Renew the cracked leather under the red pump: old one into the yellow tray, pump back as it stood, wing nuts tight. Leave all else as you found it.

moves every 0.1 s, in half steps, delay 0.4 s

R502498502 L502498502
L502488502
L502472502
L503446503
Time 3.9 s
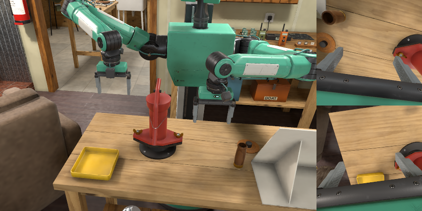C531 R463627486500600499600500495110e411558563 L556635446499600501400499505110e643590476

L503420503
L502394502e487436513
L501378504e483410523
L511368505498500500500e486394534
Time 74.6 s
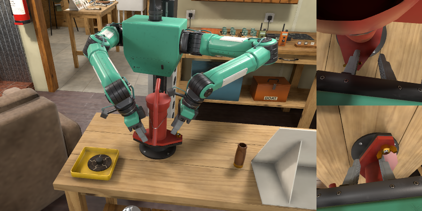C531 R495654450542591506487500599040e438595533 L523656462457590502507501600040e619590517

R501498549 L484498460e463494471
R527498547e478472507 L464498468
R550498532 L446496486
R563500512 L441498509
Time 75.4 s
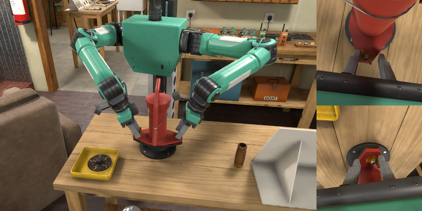C531 R490655455542591505487500599040e425588536 L525656455458591503507500600040e618590516

R447498480 L553500518
R440500501498498500500 L558500496
R448500523498490500500 L541500474502490498500
R474500541500482500500 L511498459500480500500
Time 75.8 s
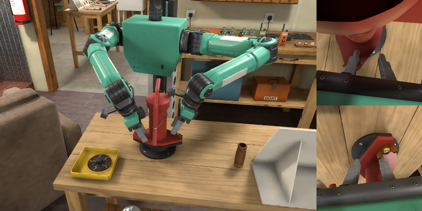C531 R494655448542591506487500599040e438594533 L524656463457590502507501600040e619589517

R506498548502476500500 L478498460500476500500
R529498545502476500500 L462498469500476500500
R530498531500484500500 L467496484
L482496496498494500500
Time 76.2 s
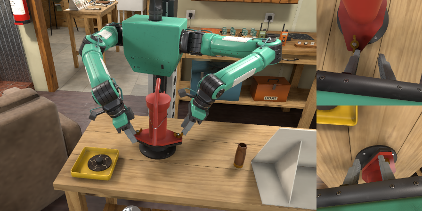C531 R485655449542591507483501599040e433595534 L533656461457590501503500600039e626591522

hold
hold
R521496507500490500500 L479496504500492500500
R535496510500480500500 L464496504500482500500e476484487
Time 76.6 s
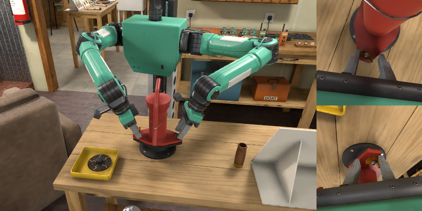C531 R488655455540591512471500596040e429592534 L528656455458591496491500600040e621590518

R529494519500476500500 L468494495500476500500
R505494524500478500488 L489494485500476500488
R495494521500486500500 L497492485
R495496515 L500494492
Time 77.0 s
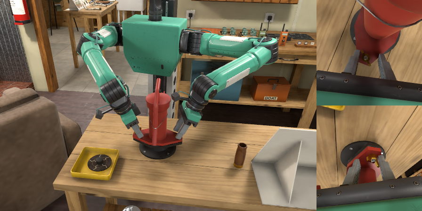C531 R491655456539591514466500594040e431593534 L525656455458591494486500599040e620589517

hold
L500498502498498500500
hold
R499498504500500500472 L500498502500500500472
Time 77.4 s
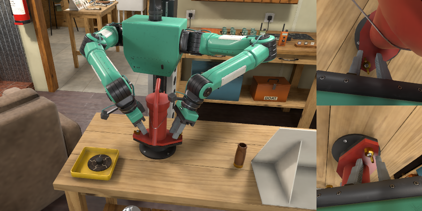C531 R493654459537591519454500589028e434593534 L522655452459591489473500596028e617586516

hold
hold
hold
hold
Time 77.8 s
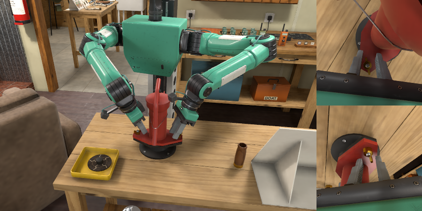C531 R493654460537591519454500589028e434593534 L522655452459591488473501596028e617586516

hold
R498498500500508500500 L499498504500508500500
R498498498498522500500 L498498508500524500500
R499498494498534500500 L498498510500536500500
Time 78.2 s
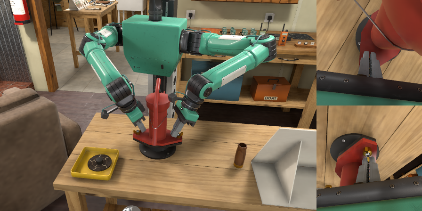C531 R493654460537591519454500589003e434593534 L522655452459591488473500596003e616586516

R499498494500538500500 L498498510498538500500
R499500494500540500500e482480506 L498498510498538500500
R499500494498540500500 L500498510500540500500
R497500493498540500500 L500498510500540500500
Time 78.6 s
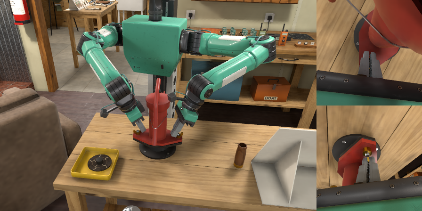C531 R493654460539591515463500593003e431592534 L522655453458591493483500599003e616587515

R497500493500540502500 L500498508500540500500
R495500493500542502500 L500498508498540500500
R495500493500544502500 L502498511498542500500
R494500490500544500500 L504498511498542500500
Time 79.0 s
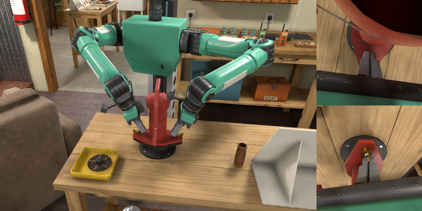C531 R494654458542591506486500599003e426587536 L522655454457590503507500600003e615590514

R492500488498544500500 L505498513500544498500
R489500485498544502500 L509498516502544498500e476502487
R485500482498544502500 L512498519500542498500
R483500482498536502500 L512498519500534498500
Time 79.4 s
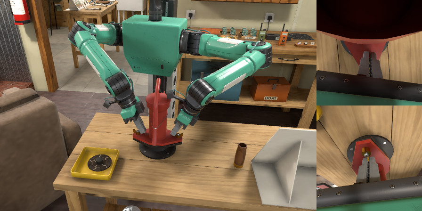C531 R494654457541591493518500598003e423581538 L523655455460591515538501593003e612592512

hold
R485500484495510503500 L511498515
hold
hold
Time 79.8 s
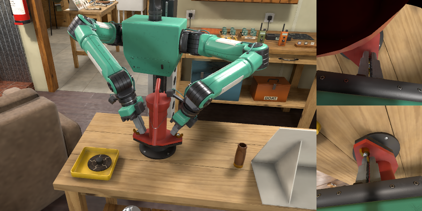C531 R494654456539591484541498591004e423575539 L523655456465591523559503580004e608593509

R490500490493490503500 L506498511505488495500
R493498494493474503500 L502500509505472495500
R494498499496468501500 L499500504505466497500
R498498502496472501522 L500500502502468498522
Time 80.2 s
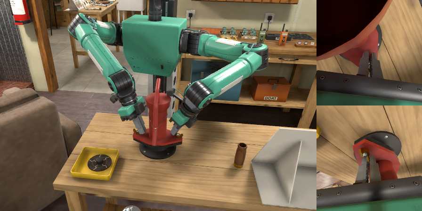C531 R494654456538591482548497588005e424574540 L523655456466591525565504576004e607593509

R498498502498482500500 L500500502502480498500
R498498502
hold
R497494503 L500496502
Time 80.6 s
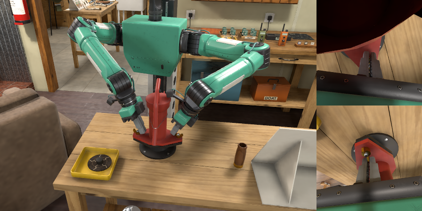C531 R494654456540591488531499595003e423577539 L523655456462591520549501587003e609593510

R495482505 L504482501
R489468506498500502510 L511464498500498500511
R476446507498498500500 L526442495500492500500
R461430510500494500525 L538428494498486500518
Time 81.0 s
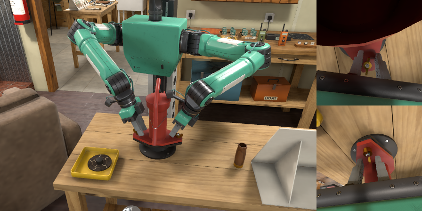C531 R494654456541591490526500597026e423579538 L523656456462591518544500590025e610592511

R442418512500490500500 L553420493500476500500
R430416513500486500512 L563422493500470500513e541472536
R430422513500486500500 L565428494500468500500
R438434511502488500505 L557436494500470500505
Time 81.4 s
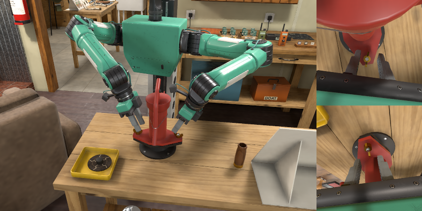C531 R491648456541591489525500597036e420575540 L525649455461591518542500591036e612590512

R455452509502490500500 L544450497500476500500
R470470506500494500500 L531466499500484500500
R487486505 L514482501500492500500
hold
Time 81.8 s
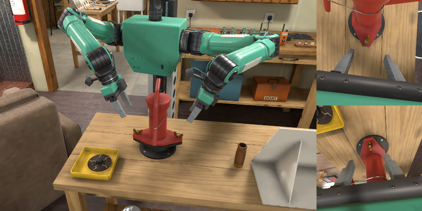C531 R478631458541591492517501599065e412569545 L538634453459591509524501597065e621585520

hold
R500498502 L498498502
hold
hold
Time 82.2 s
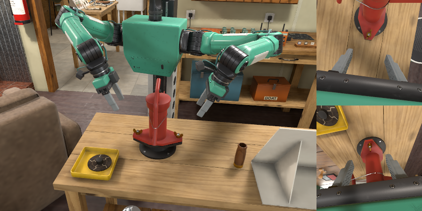C531 R471624459542591494512500599070e408567547 L545626452457590504511501599070e626584524

hold
hold
hold
hold
hold
